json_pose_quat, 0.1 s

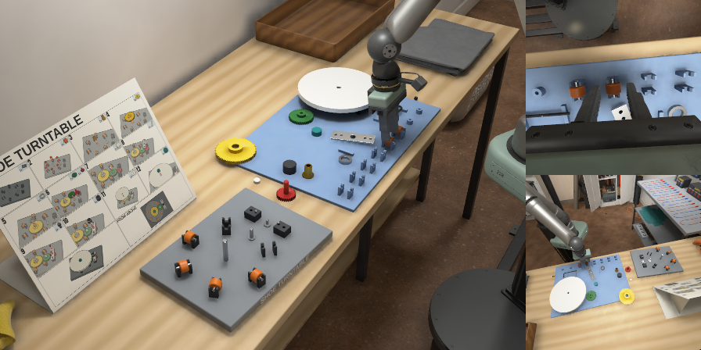R 299 -243 54, -7 16 -98, 89 45 1, 36. Base. Camera 1254 827 1003, -39 -69 -61, -87 50 -1
{"arm": {"position": [0.299, -0.243, 0.054], "rotation": [0.073, -0.524, -0.847, -0.048], "gripper": 0.036}, "base": [0.000, 0.000, 0.000]}

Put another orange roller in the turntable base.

{"arm": {"position": [0.299, -0.243, 0.049]}}
